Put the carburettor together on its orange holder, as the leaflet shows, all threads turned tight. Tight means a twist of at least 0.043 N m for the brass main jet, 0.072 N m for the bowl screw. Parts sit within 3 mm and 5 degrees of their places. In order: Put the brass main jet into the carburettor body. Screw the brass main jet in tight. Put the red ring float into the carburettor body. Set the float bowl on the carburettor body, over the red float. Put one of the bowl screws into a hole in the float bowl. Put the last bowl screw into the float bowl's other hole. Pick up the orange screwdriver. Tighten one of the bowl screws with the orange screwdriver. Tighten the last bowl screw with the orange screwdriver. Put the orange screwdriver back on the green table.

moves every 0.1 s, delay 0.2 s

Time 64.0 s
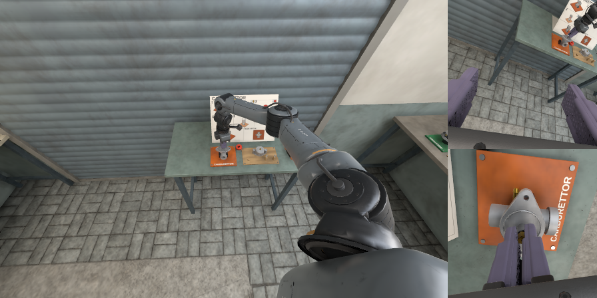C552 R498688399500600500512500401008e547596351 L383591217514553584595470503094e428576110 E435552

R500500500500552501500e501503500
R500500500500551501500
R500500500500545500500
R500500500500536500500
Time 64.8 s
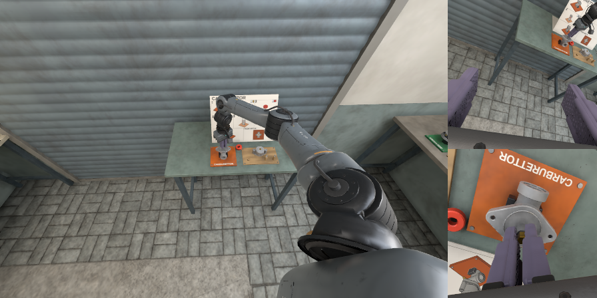C552 R498688399500600500415500447009e547599350 L383591217514553584595470503094e428576110 E435552

hold
hold
R500500500500500500510
R500500500500500500509
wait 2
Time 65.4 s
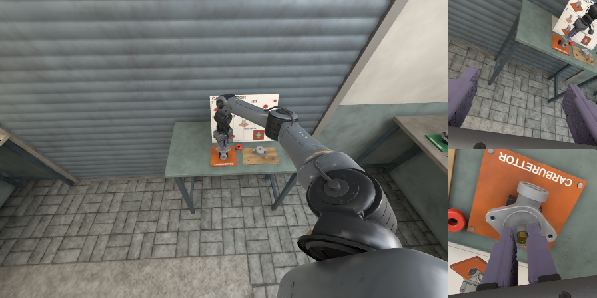C552 R498688399500600500415500447019e547599350 L383591217514553584595470503094e428576110 E435552

R500498500
R500494500500498500500
R502491502500491501536
R506490504501481503500
R510492505502469504500
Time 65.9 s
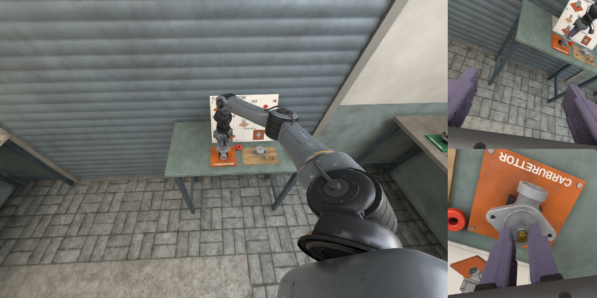C552 R498687399500600500417500444018e548598350 L383591217514553584595470503094e428576110 E435552

R512496507503458505500
R513499508505453506500
R513501508507451506500
R514503508508451506500
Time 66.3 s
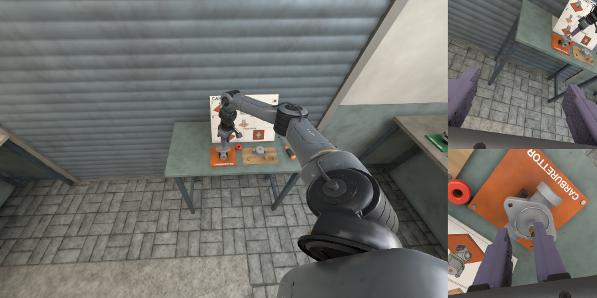C552 R502684402494600502448498415034e555595351 L383591217514553584595470503094e428576110 E435552

R512505508509451505500
R512506508510451505500
R512508507511451504500
R513508507513452504500
